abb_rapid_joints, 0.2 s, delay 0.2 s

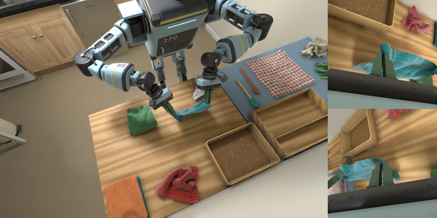R joints 112 63 -93 117 68 -47 71, 559 -227 999, 58 37 -72, 0 -89 -46, 5. L joints 118 16 -97 99 57 -68 95, 571 -31 999, 58 -21 -79, -4 -97 24, 5. Torso joints 436. Base. Camera 888 -363 1704, -45 13 -88, 36 93 -5
T_ROB_R: MoveAbsJ [112.4,62.8,-92.7,116.8,67.6,-47.2,71.5], vmax, fine, tool0;
T_ROB_R: g_MoveTo 4.6;
T_ROB_L: MoveAbsJ [118.3,15.6,-97.2,99.0,57.5,-68.3,94.5], vmax, fine, tool0;
T_ROB_L: g_MoveTo 4.7;
Set_torso [435.7];
Set_base [0.0,0.0,0.0];

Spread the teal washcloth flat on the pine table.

T_ROB_R: MoveAbsJ [116.2,65.8,-90.2,123.3,65.5,-51.9,76.2], vmax, fine, tool0;
T_ROB_R: g_MoveTo 5.6;
T_ROB_L: MoveAbsJ [121.5,16.7,-94.1,106.8,55.2,-73.5,105.0], vmax, fine, tool0;
T_ROB_L: g_MoveTo 6.3;
Set_base [0.0,-0.1,0.0];
